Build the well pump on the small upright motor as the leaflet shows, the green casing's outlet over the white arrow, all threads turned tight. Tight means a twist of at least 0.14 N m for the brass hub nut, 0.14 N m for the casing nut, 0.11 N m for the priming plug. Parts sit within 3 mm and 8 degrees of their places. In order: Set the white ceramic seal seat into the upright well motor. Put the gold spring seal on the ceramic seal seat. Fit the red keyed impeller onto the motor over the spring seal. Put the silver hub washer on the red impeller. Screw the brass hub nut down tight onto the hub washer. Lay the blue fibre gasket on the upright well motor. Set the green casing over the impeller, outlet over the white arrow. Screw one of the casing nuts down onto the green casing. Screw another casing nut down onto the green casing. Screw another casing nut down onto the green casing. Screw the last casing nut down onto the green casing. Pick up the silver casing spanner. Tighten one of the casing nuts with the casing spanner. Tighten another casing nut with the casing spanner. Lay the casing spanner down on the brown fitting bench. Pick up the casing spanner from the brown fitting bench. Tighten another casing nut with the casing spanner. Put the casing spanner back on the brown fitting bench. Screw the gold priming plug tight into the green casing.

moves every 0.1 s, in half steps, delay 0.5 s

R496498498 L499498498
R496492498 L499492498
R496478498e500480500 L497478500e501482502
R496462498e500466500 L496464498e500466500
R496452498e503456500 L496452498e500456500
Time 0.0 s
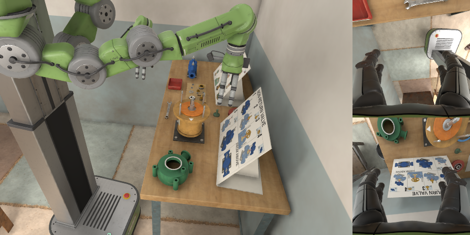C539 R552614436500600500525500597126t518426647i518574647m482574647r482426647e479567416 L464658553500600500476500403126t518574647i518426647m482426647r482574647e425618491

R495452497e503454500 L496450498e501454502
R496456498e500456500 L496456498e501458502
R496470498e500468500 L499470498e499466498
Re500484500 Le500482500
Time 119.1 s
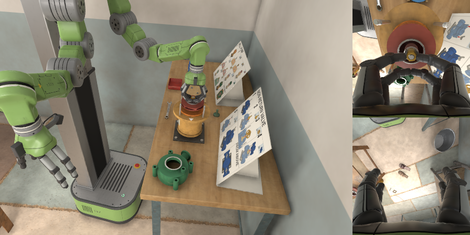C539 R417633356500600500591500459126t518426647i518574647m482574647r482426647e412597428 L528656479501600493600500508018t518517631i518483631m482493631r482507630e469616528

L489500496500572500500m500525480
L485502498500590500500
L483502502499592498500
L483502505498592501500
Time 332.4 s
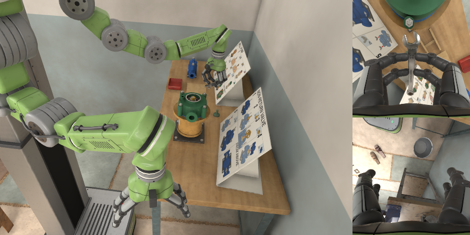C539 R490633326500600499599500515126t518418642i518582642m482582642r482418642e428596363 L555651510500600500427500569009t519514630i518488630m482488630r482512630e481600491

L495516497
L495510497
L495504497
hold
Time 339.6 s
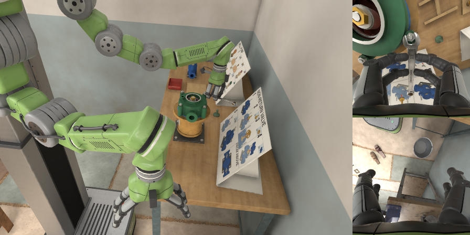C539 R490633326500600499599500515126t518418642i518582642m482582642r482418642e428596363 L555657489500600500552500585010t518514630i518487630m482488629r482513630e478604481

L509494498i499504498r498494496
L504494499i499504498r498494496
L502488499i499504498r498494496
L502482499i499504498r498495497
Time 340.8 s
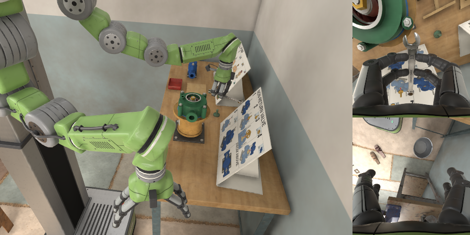C539 R490633326500600499599500515126t518418642i518582642m482582642r482418642e428596363 L560652488500600500552500585011t518515630i518488630m482488629r482513630e483598481

L489496478500444500500i498503498r498495497
L489496478500436500500i498503498r498495497
L489498481500432500500i498503498r498495497
L490498479497434500500i498503498r498495496
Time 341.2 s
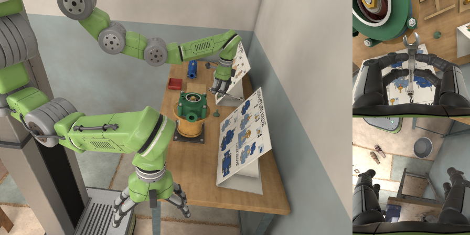C539 R490633326500600499599500515126t518418642i518582642m482582642r482418642e428596363 L559649486500600500542500591010t518515630i518488630m482488629r482513630e483598480

L490498479497440500500i498503498m499504497r498495496
L489502481500450500500i498503498r498495496
L491510489500466500500i498503498r498495497
L496516495500480500500i498503498r498495497
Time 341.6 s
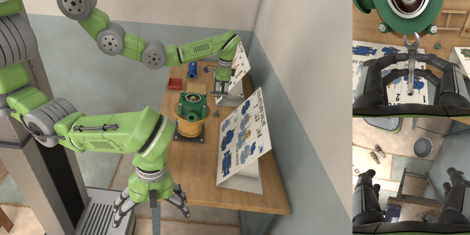C539 R490633326500600499599500515126t518418642i518582642m482582642r482418642e428596363 L558648481500600501497499600010t518515630i518488630m482488629r482513630e481601478

L497512500i498503498r498495497
Li498503498r498495497
Li498503498r498495497
Li498503499r498495497
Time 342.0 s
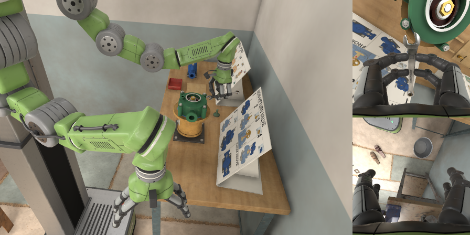C539 R490633326500600499599500515126t518418642i518582642m482582642r482418642e428596363 L556649478500600500460500592011t518515630i518488630m482488629r482513630e480603476

Li498503499r498495497
Li498503499r498495498
L497502500500498500500i498503498r498495497
L498512501i498503498r498495497
L498518501i498503498r498495497
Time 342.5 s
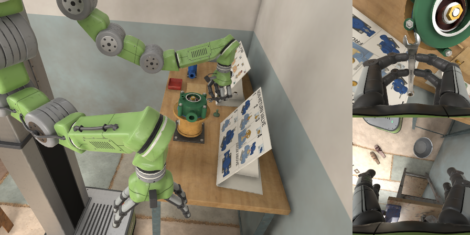C539 R491633326500600499599500515126t518418642i518582642m482582642r482418642e428596363 L556651478500600500457500590011t518515630i518488630m482488629r482513630e480604476

L497520500i498503498r498495497
L494516500i498503498r498495497
L492512497i498503499m499505498r498495498
L493508498i498503499m499505498r498495498
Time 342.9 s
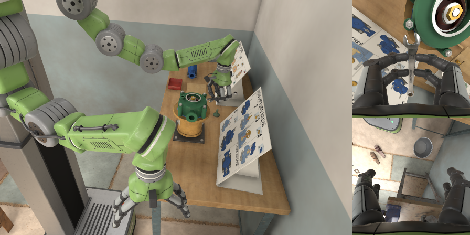C539 R490633326500600499599500515126t518418642i518582642m482582642r482418642e428596363 L556652477500600500456500590011t518515630i518488630m482489629r482513630e480604476

Li498503498r498495497
Li498503499r498495497
Li498503499r498495497
Li498503499r498495497
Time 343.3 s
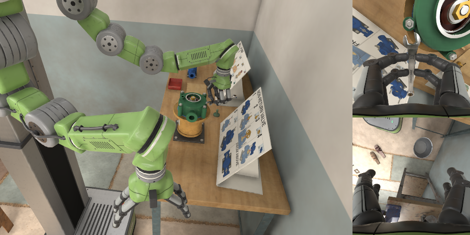C539 R491633326500600499599500515126t518418642i518582642m482582642r482418642e428596363 L556656477500600500456500590011t518515630i518488630m482489629r482513630e479606476

L495498497i498503498m499505497r498495497
L489498494500504500500t500498499i498503498m499505497r498495497
L489496491500508500500i498503498m499505497r498495497
L494496490500508500500i498503498m499505497r498495497
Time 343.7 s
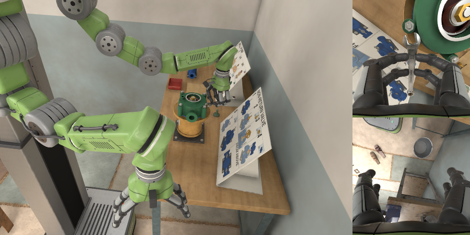C539 R490633326500600499599500515126t518418642i518582642m482582642r482418642e428596363 L555657477500600500456500590010t518515630i518488630m482489629r482513630e479606476

L498498489500514500500i498503499r498495497
L501500486500522500500i498503499m499505497r498495497
L501498486500524500500i498502499m499505497r498495497
L499498487500524500500i498502499m499505497r498495497
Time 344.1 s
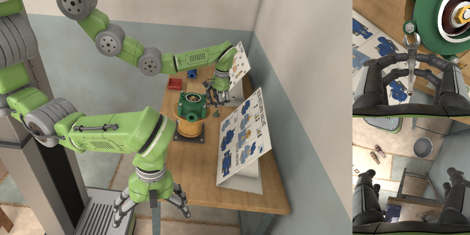C539 R491633326500600499599500515126t518418642i518582642m482582642r482418642e428596363 L555657476500600500458500591010t518515630i518488630m482489629r482513630e478607475

L499498487500520500500i498502499r498495497
L496498490500516500500i498502499r498495497
L493498492499510498500i498502499m499505497r498495497
L492498497499504498500i498502499r498495497
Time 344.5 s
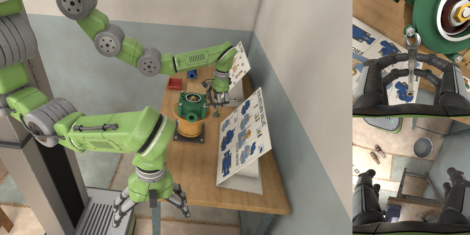C539 R491633326500600499599500515126t518418642i518582642m482582642r482418642e428596363 L555657474500600500470500595010t518515630i518488630m482489629r482513630e478606474

L490498498i498502499m499505497r498495497
Li498502499r498495497
Li498502499m499504497r498495497
Li498502499r498495497
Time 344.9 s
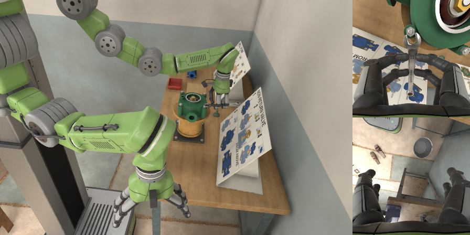C539 R491633326500600499599500515126t518418642i518582642m482582642r482418642e428596363 L555657472500600500484500599010t518515630i518488630m482489629r482513630e478606473

Li498502499r498495497
L494500502503492500500i498502499m499505497r498495497
L496500511507482502500i498502499m499505497r498495497
L498498515511474504500i498502499m499505497r498495497
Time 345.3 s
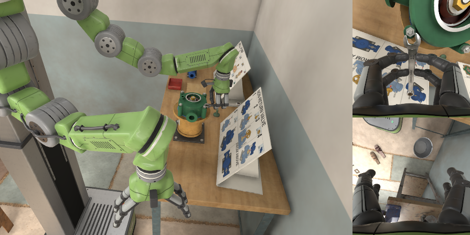C539 R491633326500600499599500515126t518418642i518582642m482582642r482418642e428596363 L555657471500600500485500599011t518515630i518488630m482489629r482513630e478606473

L495496515513472502500i498503499r498495497
L495498510508480501500i498503498m499505497r498495497
L496500501i498503498m499505497r498495497
L499498493503508500500i498502499m499505497r498495497
L499498487500522500500i498502499r498495497
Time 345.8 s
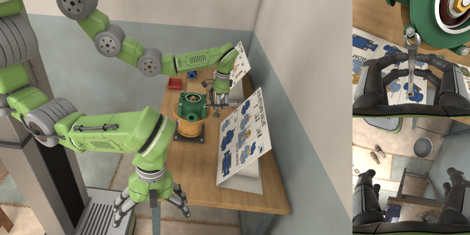C539 R490633326500600499599500515126t518418642i518582642m482582642r482418642e428596363 L555657473499600503477497597011t518515630i518488630m482489629r482513630e479605473

L500496484500526500500i497502499r498495497
L498498486500522500500i497502499r498495497
L496498490500516500500i497502499r498495497
L493498495i497502499r498495497
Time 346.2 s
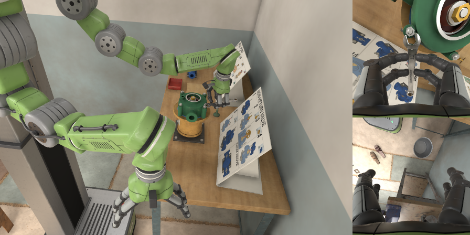C539 R491633326500600499599500515126t518418642i518582642m482582642r482418642e428596363 L555657474497600508467492594011t518515630i518488630m482488629r482513630e479605472

Li497502499r498495497
L492498499i497502499r498495497
Li498502499r498495497
Li498502499m499505498r498495497
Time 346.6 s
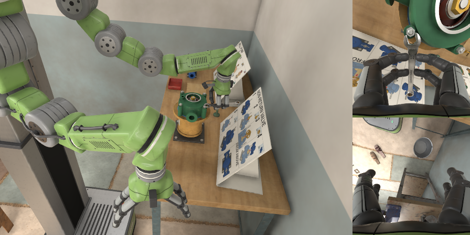C539 R491633326500600499599500515126t518418642i518582642m482582642r482418642e428596363 L555657472498600509484491598011t518515630i518488630m482489629r482513630e479605471

Li498502499m499505498r498495497
L494498505496494498500i498502499m499505498r498495497
L498498513486482496500i498502499m499504497r498495497
L497498518479474494500i498503499m499505497r498494497
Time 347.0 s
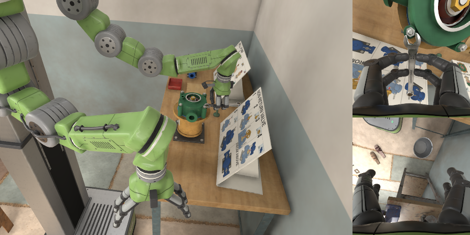C539 R491633326500600499599501515126t518418642i518582642m482582642r482418642e428596363 L555657471499600509486491599011t518515630i518488630m482489629r482513630e479605471

L493496519476472494500t500497499i497503499m499506497r498493497
L492498512482478495500t500496498i497504498m499507496r498493496
L497498503492492497500i497505497m499508495r498492495
L501498492497508500500t500495498i497507497m499509495r498491495
L501498486500522500500i497507496m499510494r498491494
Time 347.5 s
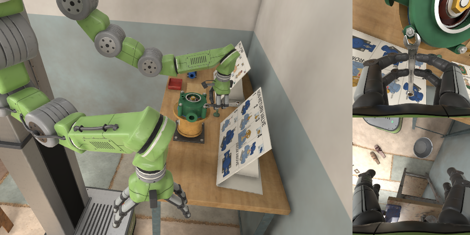C539 R490633325500600499599500515126t518418642i518582642m482582642r482418642e428596363 L555657473500600502477498597011t518515630i518488630m482489629r482513630e478606474

L500498484500526500500t501494497i497508496m499510493r498490494
L498498486500522500500i497509495m499511492r497489493
L496498490500516500500t500493496i497509495m499512492r497488493
L492498494t500492496i497510495m499513492r497487493
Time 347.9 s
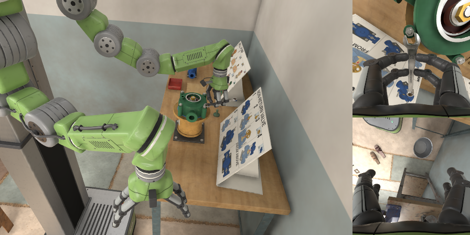C539 R490632326500600499599500515126t518418642i518582642m482582642r482418642e428596363 L555657474503600492467509594010t518514630i518488630m482488629r482513630e477608477

Li497511494m499513491r497487492
Lt500491495i497512493m499514490r497486491
Li497513493m499515490r497485491
Lt500490494i497513491m499516489r497485490
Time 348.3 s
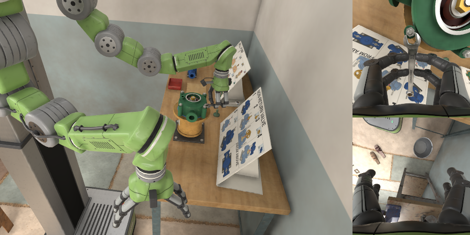C539 R491633326500600499599500515126t518418642i518582642m482582642r482418642e428596363 L555657472501600491484509598010t519515630i518488630m482488629r482513630e478607476

Li497514491m499516489r497484490
L494498500t500489494i497515491m499517488r497483490
L498498501t500489493i497516490m499518487r497482489
L501498504503492500500t500488493i497517490m499518487r497482489
L502496511508482501500i497517489m499519486r497481488
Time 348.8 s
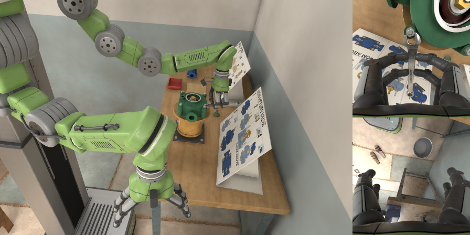C539 R491633326500600499599500515126t518418642i518582642m482582642r482418642e428596363 L555657471501600491486509599010t519514630i518488630m482488629r482513630e477607476

L500498518511468501500t500487492i497518488m499520485r497481487
L497500527511456504500i497519488m499520485r498480487
L495500525508460503500t500487491i497520487m499521484r498479486
L496498514504480502500t499486491i497520486m499521483r498479485
Li497521486m499522483r498478485
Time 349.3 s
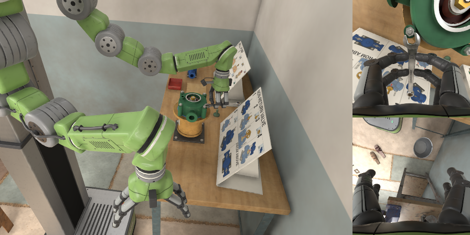C539 R490632326500600499599500515126t518418642i518582642m482582642r482418642e428596363 L556657472501600493481508598010t519514630i518488630m482488629r482513630e478606476

Li497522485m499523482r498477485
Lt500485490i497522484m499523481r498477484
L501498486502524499500i497523483m499524480r498476483
L510498462502566499500t501484490i497524483m499525480r498476483
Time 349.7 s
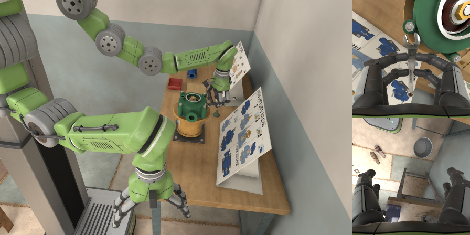C539 R491633326500600499599500515126t518418642i518582642m482582642r482418642e428596363 L556657477500600500456500590010t519514630i518488630m482489629r482513630e479606476

L506496458500574500500t501484489i497524482m499525479r498475482
L495496476499546498500i497524482m499525479r498475482
L487498488499518498500i497525481m499525478r498475482
L491498492500508500500t499484490i497525481m499525478r498475482
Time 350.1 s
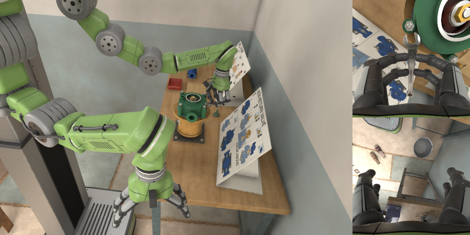C539 R490633326500600499599500515126t518418642i518582642m482582642r482418642e428596363 L556657476500600500462500592010t518514630i518488630m482488629r482513630e479606475

L495496491500512500500i497525481m499526478r498476483
L495498486500520500500i497525481m499526478r498476483
L494498484500524500500i497525481m499526478r498476483
L492498485500524500500i497525481m499526477r498476483
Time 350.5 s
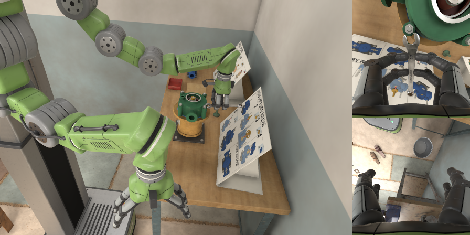C539 R491633325500600499599500515126t518418642i518582642m482582642r482418642e428596363 L556657470500600500498500600010t519514629i518488630m482488629r482512629e479605473

L492498488500520500500i497525480m499526477r498476483
L489500491500516500500i497525480m499526477r498476483
L489500494500510500500i497525481m499526477r498476484
L487500498i497525481m499526477r497476484
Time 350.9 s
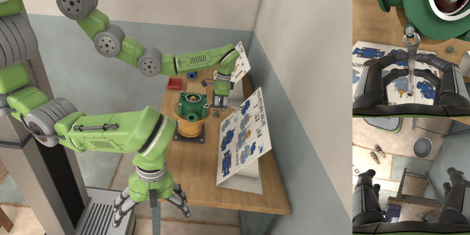C539 R491633326500600499599500515126t518418642i518582642m482582642r482418642e428596363 L556657468501600500512500599009t518513629i518488631m482488630r482512629e479605471

L487500501498500501500i497525481m499526477r497476484
Li497525480m499526477r497476484
Li497525480m499526477r497476484
Li497525480m499526477r497476484
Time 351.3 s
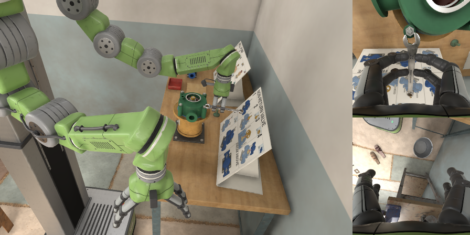C539 R491633326500600499599501515126t518418642i518582642m482582642r482418642e428596363 L556657466501600500525499597009t518513629i518488631m482488630r482512629e478605471

Li497525480m499526476r497476484
L491500505503492500500t501485491i497525480m499526476r497476484
L499500511507480499500i497525480m499526476r497476484
L500498516510474499500i497525480m498526476r497476484
L499498517511472498500i497525480m498526476r497476485
L496498511510478499500i497525479m499526476r497476485
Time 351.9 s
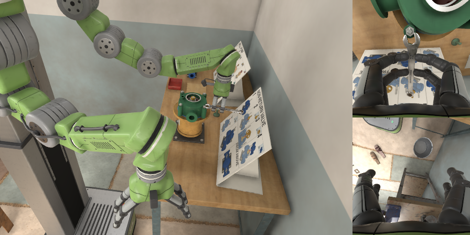C539 R491633326500600499599501515126t518418642i518582642m482582642r482418642e427596363 L556657465501600500526500597009t518513629i518488631m482488629r482512629e478605471

L494500502504492499500i497526479m499526475r497476485
L495500494502508499500i497525479m499526475r497476485
L494498487500522500500i497525479m499526475r497476485
L492498485500526500500i497525479m499526475r497477485
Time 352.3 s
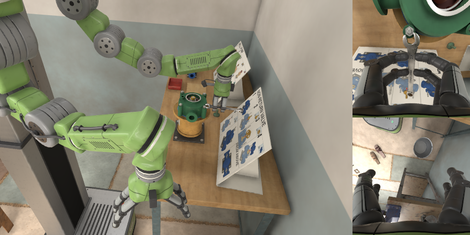C539 R490632326500600499599500515126t518418642i518582642m482582642r482418642e427596363 L556657468501600505512495599009t520513629i518487631m482488630r482512629e479605470

L489500488500522500500i497525479m499526475r497477485
L488500492500514500500t499485492i497525479m499526475r497477486
L487500498500506500500i497525479m499526475r497477486
Li497525479m499526475r497477486
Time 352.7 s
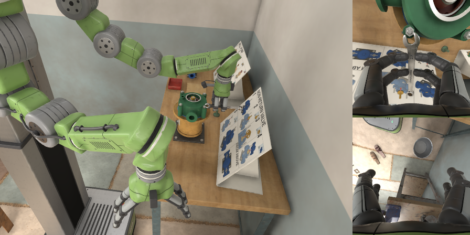C539 R491633326500600499599500515126t518418642i518582642m482582642r482418642e428596363 L556657468501600509511491599009t520513629i518488631m482488630r482512629e478605469

Li497525479m499526475r497477486
Li497525479m499526475r497477486
Li497525479m499526475r497477486
Li497525479m499526475r497477486
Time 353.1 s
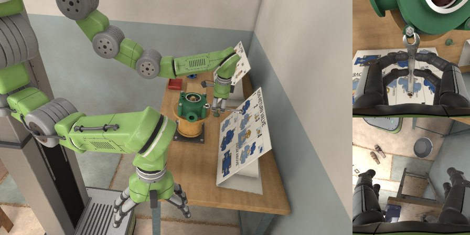C539 R491633326500600499599501515126t518418642i518582642m482582642r482418642e428596363 L556657466503600509525491596009t519513629i518488631m482488630r482512629e477606468

L492500507494494502500i497525478m499526474r497477486
L501500513484482503500i497525478m499526474r497477486
L500500518479474503500i497525478m499526474r497477486
L499498520477472501500i497525478m499526474r497477486
L496498514483480502500i497526478m499526474r497477486
L495498504i497525478m499526474r497477486
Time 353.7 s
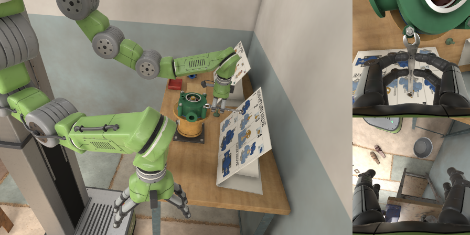C539 R491633325500600499599500515126t518418642i518582642m482582642r482418642e427596363 L556657466502600508525491596009t519513629i518488631m482488630r482512629e478606469

L496498493497508500500i497526478m499526474r497477487
L495498486499522498500i497525478m499526474r497477487
L492498485500526500500i497525478m499527474r497477486
L491498487500522500500i497525478m499527473r497477486
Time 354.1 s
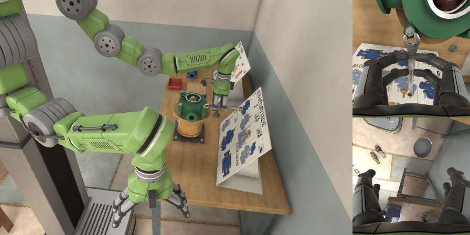C539 R490633326500600499599500515126t518418642i518582642m482582642r482418642e428596363 L556657468500600494507506600009t519513629i518488631m482488629r482512629e479605474

L489498491500514500500i497525478m499526474r497477487
L489498496500506500500i497525478m499527473r497477486
L489498499i497525478m499526473r497477486
Li497525478m499526473r497477486
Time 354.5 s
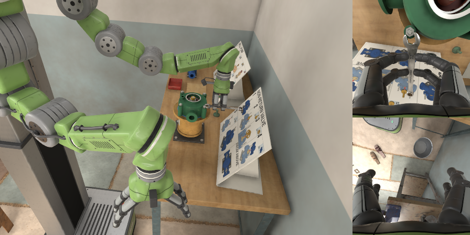C539 R491633326500600499599500515126t518418642i518582642m482582642r482418642e428596363 L556657467499600491516509598009t519513630i518488631m482488629r482512630e479605473

Li497525478m499526474r497477486
Li497525478m499526474r497477486
Li497525478m499526473r497477486
L493498501i497525478m499526473r497477486
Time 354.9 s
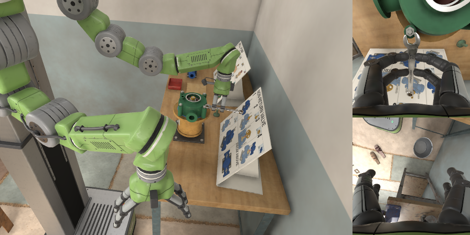C539 R491633326500600499599501515126t518418642i518582642m482582642r482418642e428596363 L555657465498600492525508596009t519514630i518488631m482488629r482512630e479605473

L496498501i497525478m499526473r497477486
L501498504503494500500i497525478m499526473r497477486
L504498510507482499500i497525478m499526473r497477486
L506496519510468496500i497525478m499526473r497477486
L507500526511456498500i497525478m499526473r497477486
L505500524508460501500i497525478m499526473r497477486
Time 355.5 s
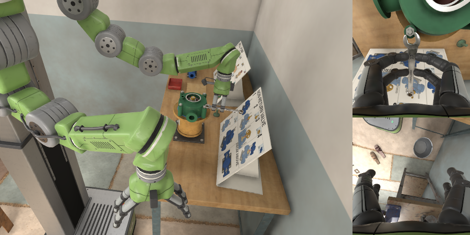C539 R491633326500600499599500515126t518418642i518582642m482582642r482418642e427596363 L555657465498600492525508596009t519514630i518488631m482488629r482512630e479604473

L502498511504480499500i497525479m499526474r497477486
Lt500484489i497524480m499525475r497476484
L496498501i498524482m500505503r497481486
L496496501500500500500t500484487i498525482m500492518r497483487
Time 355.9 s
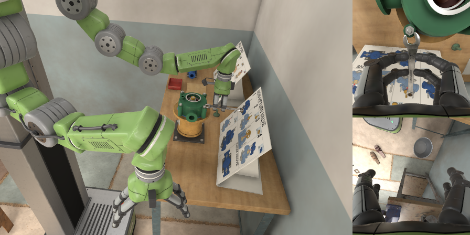C539 R490633326500600499599500515126t518418642i518582642m482582642r482418642e428596363 L557657468500600497508503600009t519514630i518488630m482488629r482513630e480604473

Li498526482m500492517r497484488
Lt500485489i498526481m500497506r497484487
L500498500i498526481m500498504r497484486
L503498500i498526481r498483485
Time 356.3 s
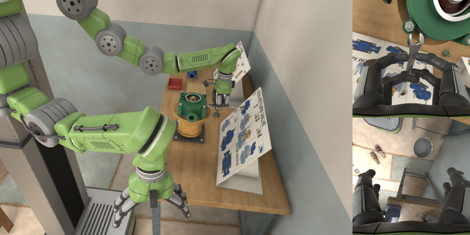C539 R491633326500600499599500515126t518418642i518582642m482582642r482418642e428596363 L557657471500600500494500600010t519513632i518487628m482512606r482507630e480604473

L506496500i498526481r498483485
L507494502i498526481r498483485
L504488502i498526481r498483485
L501482502i498526481r498483485
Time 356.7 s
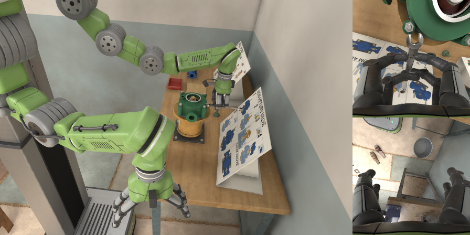C539 R490633326500600499599500515126t518418642i518582642m482582642r482418642e428596363 L557657471500600500494500600009t520512631i518487629m482510616r482507631e480604473

L497476500i498526481r498483484
L497472500i498526481r498483484
L493474495i498526481r498483484
L486476491t499485489i498526481r498483484
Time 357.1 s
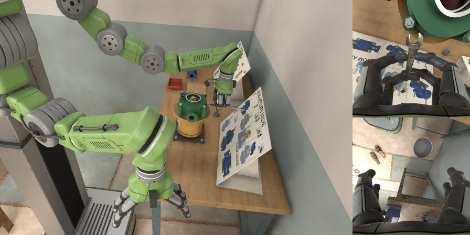C539 R491633326500600499599500515126t518418642i518582642m482582642r482418642e428596363 L559657471500600500494500600009t520512630i518487629m482510616r482507631e482602473

L474482480i498526481r498483484
L463490466i498526482r498483484
L455494457i498526482r498483485
L451496453i498526482m500497505r498483485
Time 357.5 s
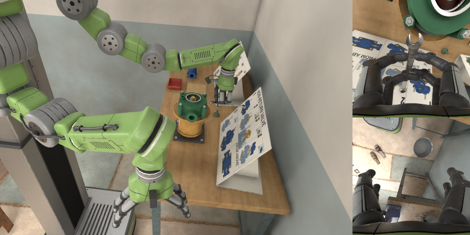C539 R490633326500600499599500515126t518418642i518582642m482582642r482418642e428596363 L559652471500600500494500600009t520512630i518487629m482510616r482507631e482601473

L449498451i498526482r498483485
L449498451i498526481r498483485
L449500451i498527481r498484485
L448502453i498526481r498484485
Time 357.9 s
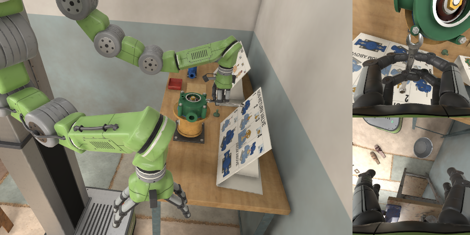C539 R491633326500600499599500515126t518418642i518582642m482582642r482418642e428596363 L554649465501600500494500600009t520512631i518487629m482510616r482506631e477605470

L449506454i498526481r498484485
L451512453i498527481r498484485e467510484
L452520454i498527481r498484485e468512485
L455530457i498527481r498484485e468520488
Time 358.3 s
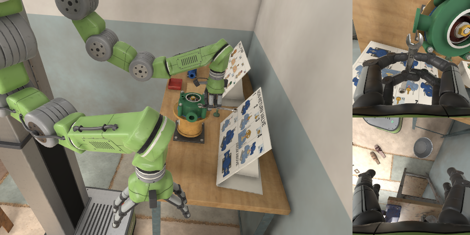C539 R490633325500600499599500515126t518418642i518582642m482582642r482418642e428596363 L543648454501600500494500600010t520512630i518486630m482510616r482506631e469610466

L460538463i498527481r498484485e469524492
L464546468i498527481r498484485
L469552474i498527481r498484485
L475556477i498527481r498484485
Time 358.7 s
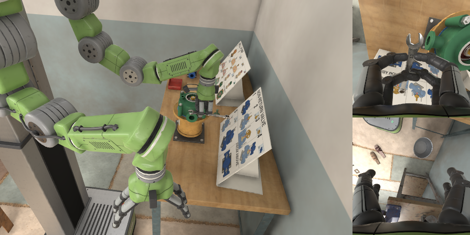C539 R490632325500600499599500515126t518418642i518582642m482582642r482418642e428596363 L533651443501600500494500600010t520512630i518486630m482510616r482506631e460613462

L476558479i498527481r498484485
L477560480i498527481r498484485
L477560480i498527481r499484485
L477558480t499486489i498526482r500482481
